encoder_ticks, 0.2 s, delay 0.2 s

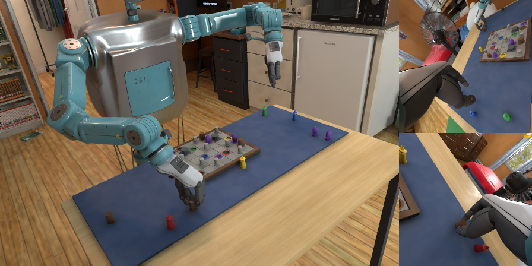R joints 73 27 -55 65 55 -59 6, 696 -190 813, 0 0 -100, 92 40 0, 7, tips 15 31 125, 15 61 126, 6 44 74. L joints 114 78 -97 115 93 -56 1, 502 310 948, 1 0 -100, -81 59 0, 14, tips 15 -26 124, 16 -68 126, 6 -43 74. Torso joints 215. Base. Camera 1234 -482 1341, -74 47 -48, 58 81 -11
2883,2353,1422,2785,2670,1373,2111,7,15,31,125,15,61,126,6,44,74,3341,2932,946,3356,3107,1415,2063,14,15,-26,124,16,-68,126,6,-43,74,215,0,0,2048

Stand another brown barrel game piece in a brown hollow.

2885,2354,1423,2787,2670,1370,2112,0,15,38,122,16,55,124,6,44,71,3342,2932,946,3356,3107,1415,2063,14,15,-26,124,15,-68,126,6,-44,74,214,0,0,2048
